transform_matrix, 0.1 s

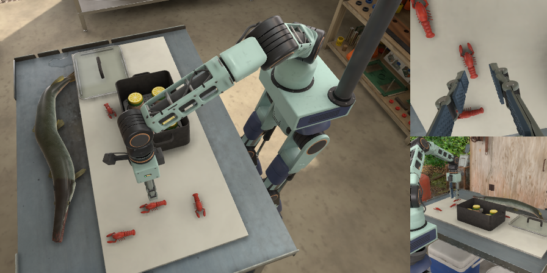R 599 227 101, 0 -1 -100, 1 -100 1, 40. Base. Camera 609 697 957, -21 -56 -81, -94 33 1
matrix: 1.000 0.013 0.000 0.599 0.013 -1.000 -0.009 0.227 0.000 0.009 -1.000 0.101; gripper: 0.040
base: 0.000 0.000 0.000

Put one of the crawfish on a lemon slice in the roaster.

matrix: 1.000 0.011 0.001 0.606 0.011 -1.000 -0.002 0.246 0.001 0.002 -1.000 0.089
